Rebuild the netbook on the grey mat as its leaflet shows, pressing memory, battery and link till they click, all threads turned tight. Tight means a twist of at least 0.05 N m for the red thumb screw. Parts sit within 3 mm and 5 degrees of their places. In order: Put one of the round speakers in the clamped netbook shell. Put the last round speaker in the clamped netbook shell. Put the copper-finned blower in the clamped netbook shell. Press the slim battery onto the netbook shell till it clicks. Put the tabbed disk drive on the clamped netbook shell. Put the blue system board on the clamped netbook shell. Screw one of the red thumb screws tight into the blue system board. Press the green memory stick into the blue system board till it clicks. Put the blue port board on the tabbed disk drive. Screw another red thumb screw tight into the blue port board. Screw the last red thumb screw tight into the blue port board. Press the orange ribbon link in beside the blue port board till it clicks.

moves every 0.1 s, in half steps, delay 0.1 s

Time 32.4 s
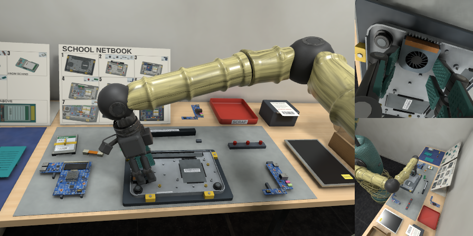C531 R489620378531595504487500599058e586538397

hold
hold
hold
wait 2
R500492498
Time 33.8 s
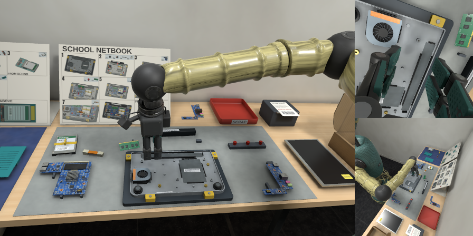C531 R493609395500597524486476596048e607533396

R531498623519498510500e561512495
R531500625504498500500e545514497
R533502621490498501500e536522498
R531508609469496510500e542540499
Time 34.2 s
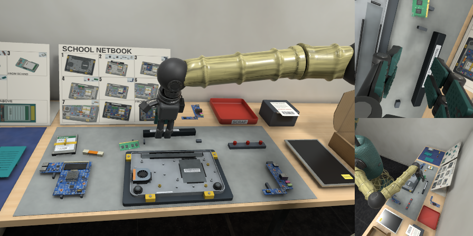C531 R500609421492594532485467593047e622535395

R523514588455492521500e544556499
R517518560455492523500e534560500
R506520531465494520500e522556501
R499518510480498512500e508532501
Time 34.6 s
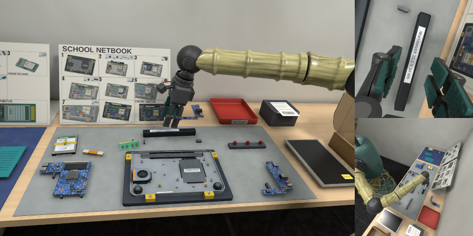C531 R505612437478597502484494598047e630546395

R498512502493500505500e504516500
Re502508500
hold
hold
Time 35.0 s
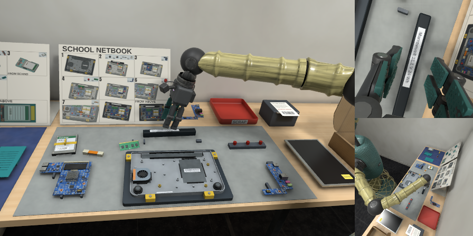C531 R505614438474596497483499599047e631551395

hold
R498514498
R500528498498500502485
R500534500
R500532500
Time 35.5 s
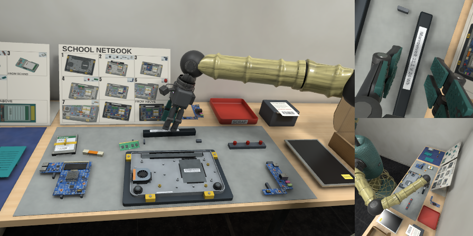C531 R505617438473596496483499599046e632552395

R498524500
R500514500
hold
R500500498
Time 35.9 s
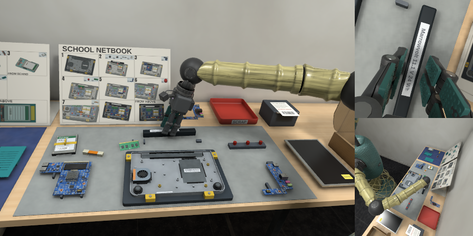C531 R505623438473596496483500599032e631554396

R498498498500498500478
hold
R500500500500500500500
hold
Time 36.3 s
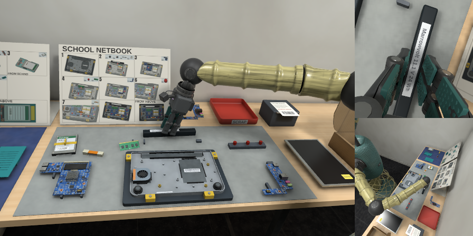C531 R505623438473596495482500598022e631554396

R500500500
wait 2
R500488500
R500472498e504492499
R501446494502500500500e504482499
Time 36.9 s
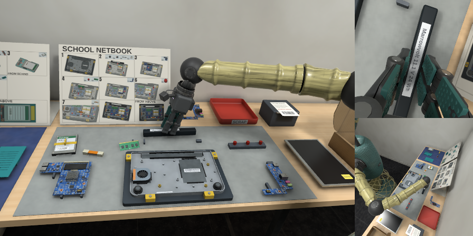C531 R505621438473596496483500598022e631553396

R501428488508502499500e511464495
R502426466525504495500e517448492
R506442438537506492500
R508468406533508494500
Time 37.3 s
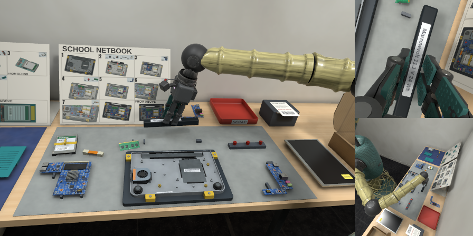C531 R505608433475597508485487598022e634547394

R510492388516506498500e519472490
R511514393494504501500e521506495
R509528408475500503500e518526498
R506538436465496506500
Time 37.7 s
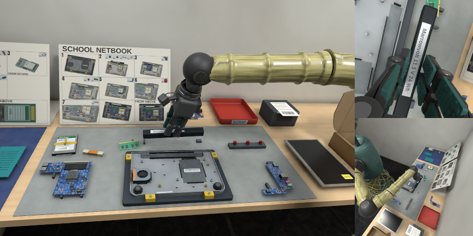C531 R507607411477596517489480597022e639540392

R500540464465496506500
R500532486475498503500
R500520498
hold
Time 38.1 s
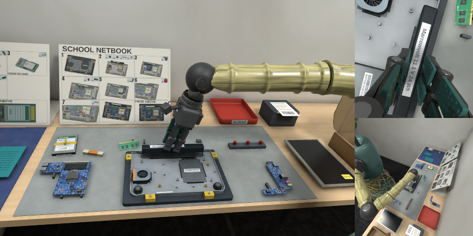C531 R508615404474596497487499599022e642547392

hold
hold
hold
R500504500
R500508500
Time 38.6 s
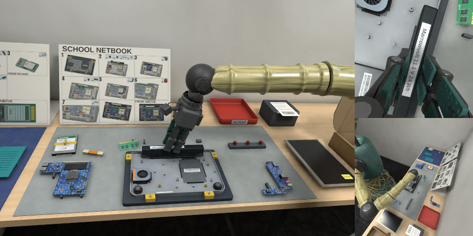C531 R508615404473596497487500599022e642547392

R500510500
R500510500
R498510498e504510500
R498508498e504510500
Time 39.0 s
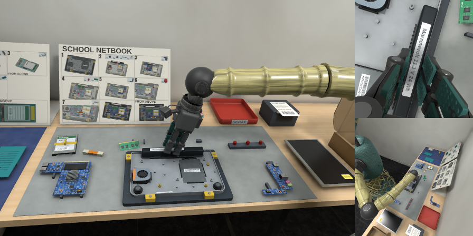C531 R508618404473596497487500599022e642548392

R500504500
hold
hold
R498506500
R498512500
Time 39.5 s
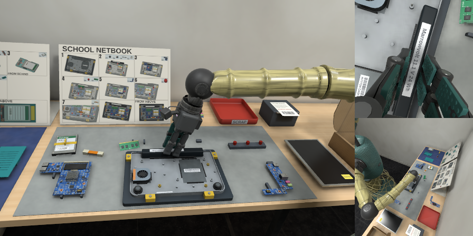C531 R508619404473596497487499599022e642549392

R498518498
R496522498
R496522500498500500500
R496520500
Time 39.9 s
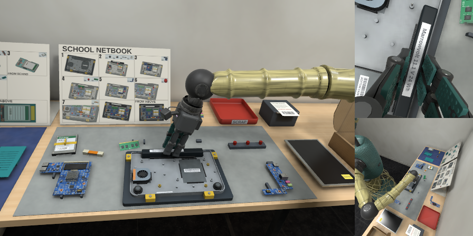C531 R508619404473596497487499599022e642549392

R498512500
R500502500
R500498500
R500496500
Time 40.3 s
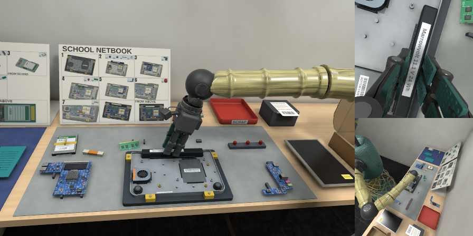C531 R508619404473596497487499599022e642549392

R500494500
R502494500
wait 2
R500498500498500500510e502506500
R502500500498500500509e502510500
hold
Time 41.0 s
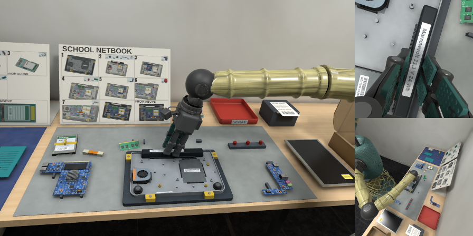C531 R508619404473596497487500599028e642549392

R498502498
R496500498
hold
hold
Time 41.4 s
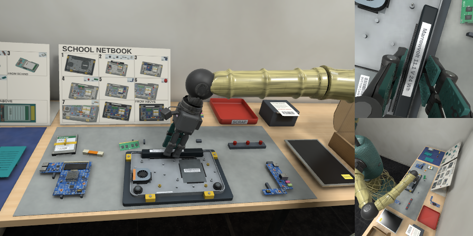C531 R508619404473596496487500599031e642550392

hold
R498492500
R498482500
R496468500502500498500
R492458501506504499500
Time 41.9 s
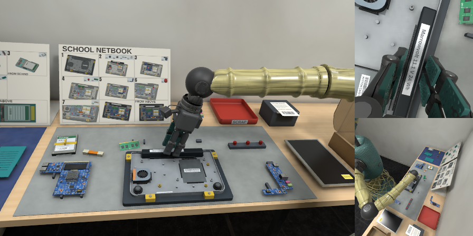C531 R507617404473596496487500599031e642549392

R471462503516516498500e471468505
R447476506525528497500e438470513
R418490510526540499500e411466517
R402496512523548507497e393472517
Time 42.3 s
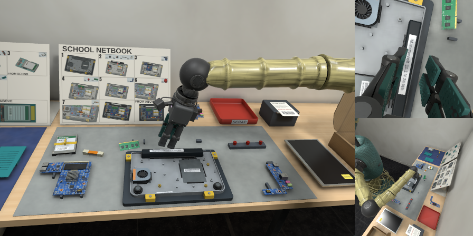C531 R501610405475596510498489599031e635543394

R390500511512552514500e387494516
R386500512502552518500e392506513
R384502510492550519500e394518509
R384498510487548521500e397526505
